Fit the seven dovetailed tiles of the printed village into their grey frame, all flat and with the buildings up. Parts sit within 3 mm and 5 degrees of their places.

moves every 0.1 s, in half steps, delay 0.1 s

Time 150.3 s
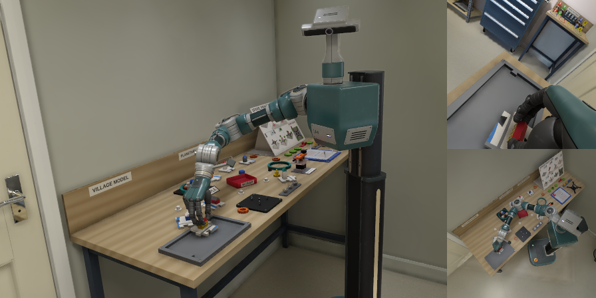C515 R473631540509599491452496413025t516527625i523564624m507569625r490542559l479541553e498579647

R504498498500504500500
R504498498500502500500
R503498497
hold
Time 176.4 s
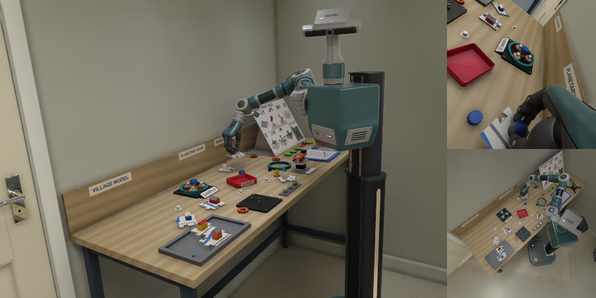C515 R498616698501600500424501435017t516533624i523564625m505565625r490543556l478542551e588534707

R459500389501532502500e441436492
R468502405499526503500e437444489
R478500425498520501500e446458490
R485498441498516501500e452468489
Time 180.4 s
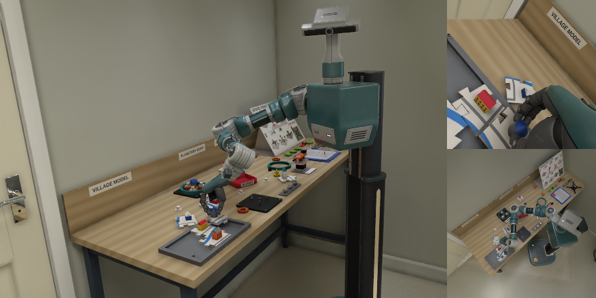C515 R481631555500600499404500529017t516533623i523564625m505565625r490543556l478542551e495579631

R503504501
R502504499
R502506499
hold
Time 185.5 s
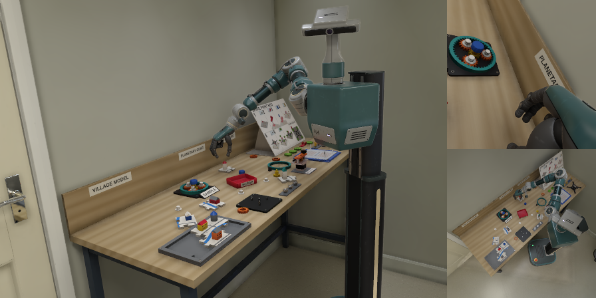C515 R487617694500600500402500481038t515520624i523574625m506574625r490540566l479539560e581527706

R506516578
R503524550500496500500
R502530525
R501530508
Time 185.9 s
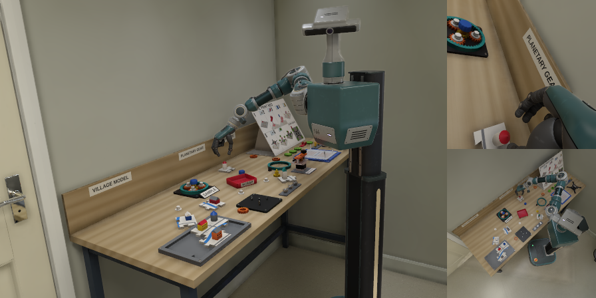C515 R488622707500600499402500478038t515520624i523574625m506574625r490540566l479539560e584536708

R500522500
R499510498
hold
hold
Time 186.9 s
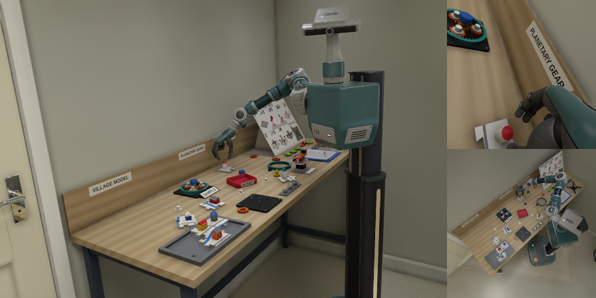C515 R488625707500600500402500478038t515520624i523573625m506574625r490540566l479539560e583537708

R500530489t500503500m500497500r499500500l500501500
R501540491t500505499m500497499r500500499l500500499
R500538494t500499500m500499500r500500501l500500501
R501526497t500505500i500494500m500494500
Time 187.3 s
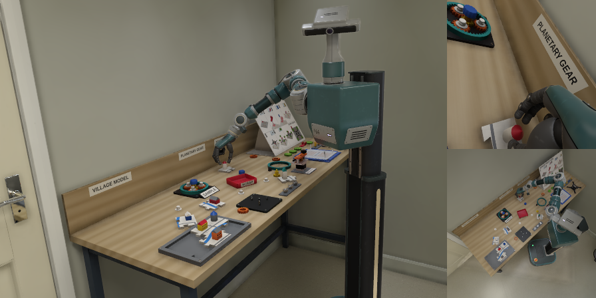C515 R488632706500600500402500478030t515526624i523571625m506570625r490540565l479539559e580539709

R501512497t500508501i500489500m500490501
Rt500505499i500497499m500498499r500500499l500500499
Rt500499500i500499500m500499500r500500499l500499500
Rt500499500i500499500m500499500r500500501
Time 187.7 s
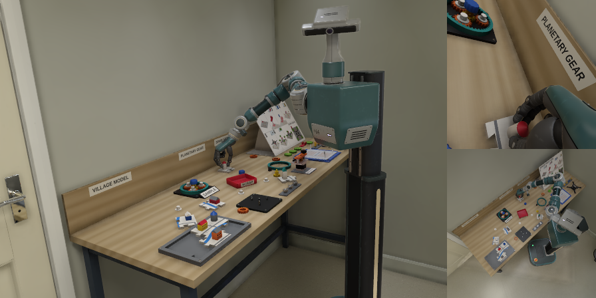C515 R488635706500600500402500478020t515530624i523564625m506566625r490540565l478539559e579540709

Rt500507498i500495499m500494499r500500499l501500499
Rt501516496i499492498m500491497r500500497l501500497
Rt502520494i499491497m500490496
R501492497r500500497l501500497
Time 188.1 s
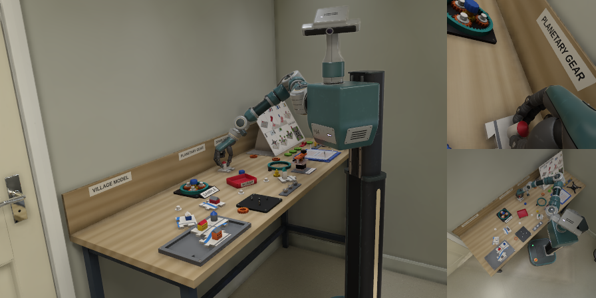C515 R488635706500600500402500478015t515532624i524561625m507563625r490540563l479539557e579540709

R501484497m499490496r500500497
R501476497l501501497
R500474496r500500497
R501478497l500500498
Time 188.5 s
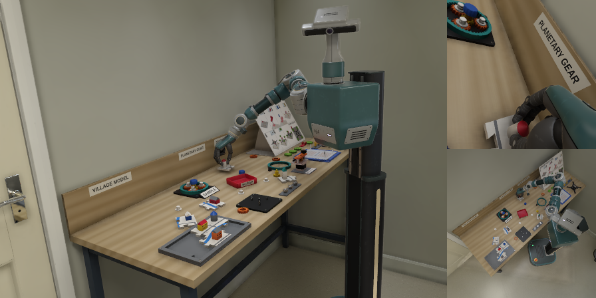C515 R488631706500600500402500478015t515532624i524561625m506563625r490540560l479540554e581538709

R501488497r500501497l500500498
hold
hold
Rt501517494r499501499l500501499
hold
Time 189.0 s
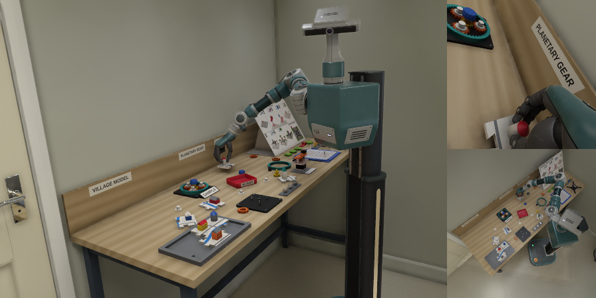C515 R488629706500600500402500478015t515532624i524561625m506563625r490541557l479540552e581538709

R498498496
Rr500501499l500501499
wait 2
R500492496
R501484491
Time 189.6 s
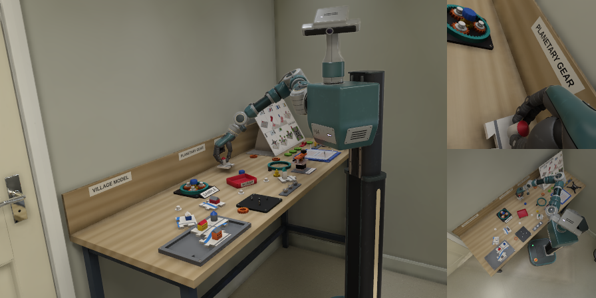C515 R488629706500600500402500478015t515532624i524561625m506563625r490542556l478541551e581538709

R499464477
R500448457
R499444429
R496450405
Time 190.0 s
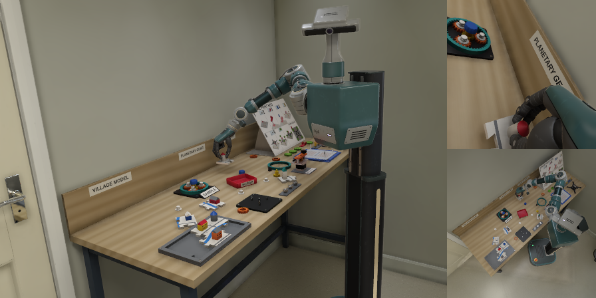C515 R488620697500600500402500478015t515532624i524561625m506563625r490542556l478541551e582530707

R494470390
R493488386e458470491
R492498378e465518505
R490500370
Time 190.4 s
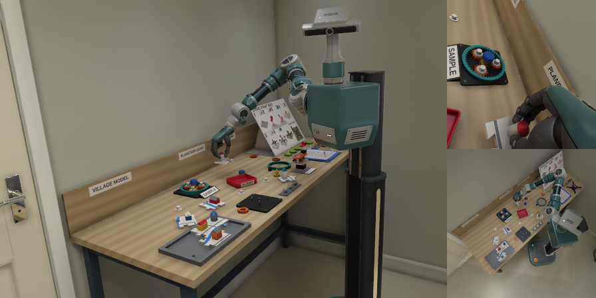C515 R486616674500600500403500478015t515532624i524561625m506563625r490542556l478541551e575524706

R489498366501502502500
R486500365501504502500
R484500364
R484500364
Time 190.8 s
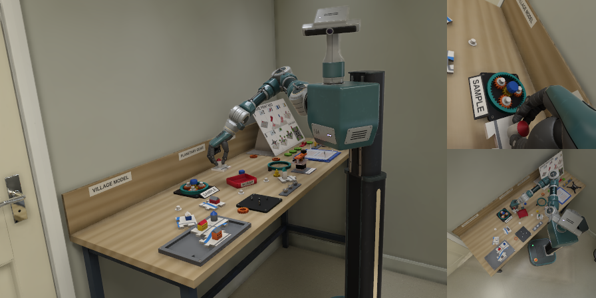C515 R484616649499600500402499479015t515532624i524561625m506563625r490542556l478541551e566534708

R484500366
R483500367
R483500367
R480500366500502500500
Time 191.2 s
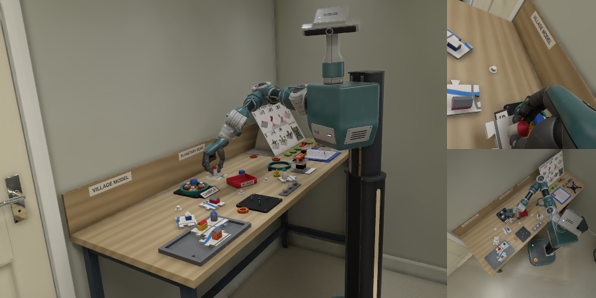C515 R479616618499600500402500480015t515532624i524561625m506563625r490542556l478541551e534554700

R480498366e380568406
R480498366e391558395
R478498366501500502500e402546387
R477500369e415540377
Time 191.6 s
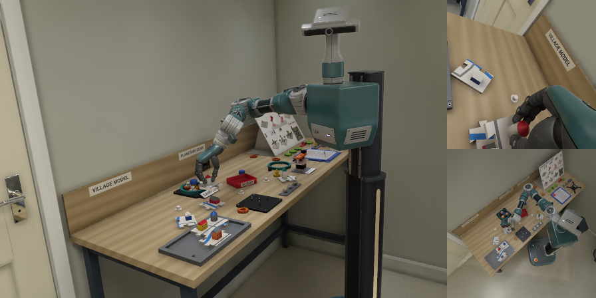C515 R474616590499600501402499481015t515532624i524561625m506563625r490542556l478541551e510567677

R475498370e430534375
R473498369e442526373
R473498369e453516372
R471498369499502503500e463510372
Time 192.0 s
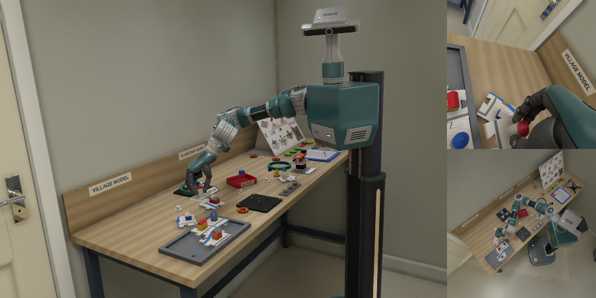C515 R467616562499600501402500481015t515532624i524561625m506563625r490542556l478541551e496572650

R470498372e474506372
R468498373e484502370
R467502375501500502500e494498373
R466506378e503496376
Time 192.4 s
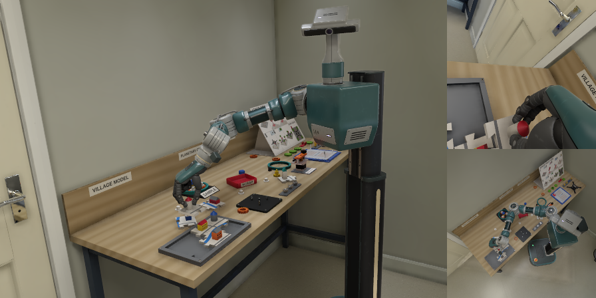C515 R460616535499600501402499482015t515532624i524561625m506563625r490542556l478541551e492573623

R469520392e513502389
R475536413e519508408
R483548442
R489552468
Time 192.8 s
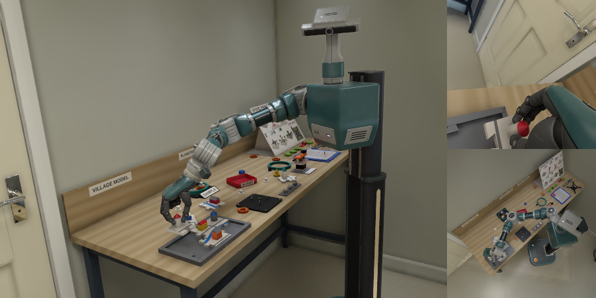C515 R454622516499600502402499482015t515532624i524561625m506563625r490542556l478541551e496574603

R495542487
R498526496
R502510499
R503506501
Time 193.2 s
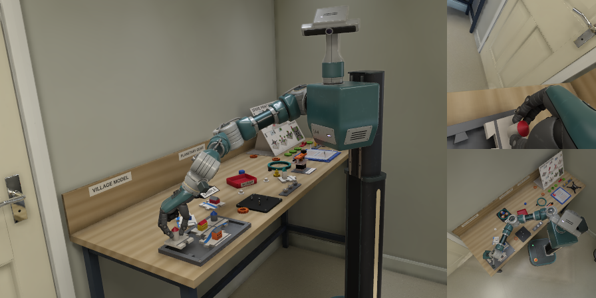C515 R453629514498600501402498482015t515532624i524561625m506563625r490542556l478541551e497576601

hold
hold
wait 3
R504498500
hold
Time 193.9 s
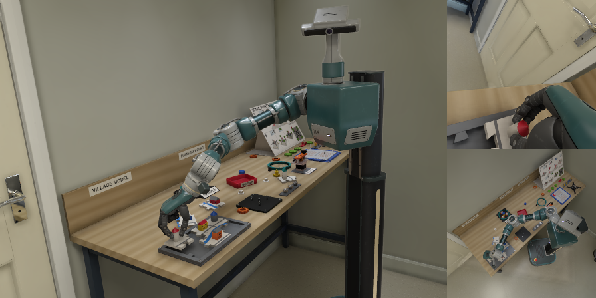C515 R453629515498600501402498482015t515532624i524561625m506563625r490542556l478541551e497577601

hold
R503500501
R503502501500502500500
R501502502
R500506500
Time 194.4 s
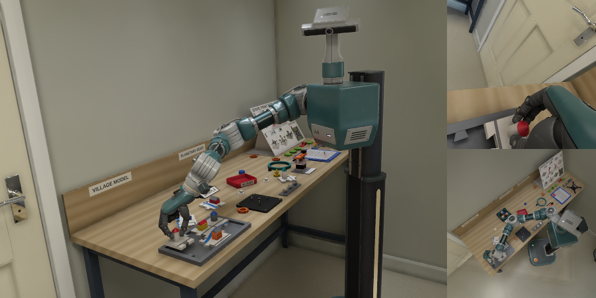C515 R453630515498600501402498483015t515532624i524561625m506563625r490542556l478541551e497577601

R502508499498500501500
R504508498
R503506501
hold
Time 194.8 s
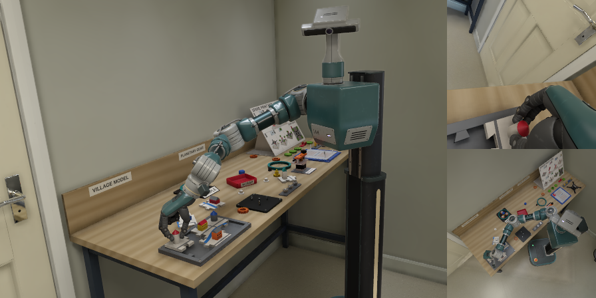C515 R453631515498600500402498483015t515532624i524561625m506563625r490542556l478541551e498578601

R502502499t500516495i498491498r500501499
hold
hold
hold
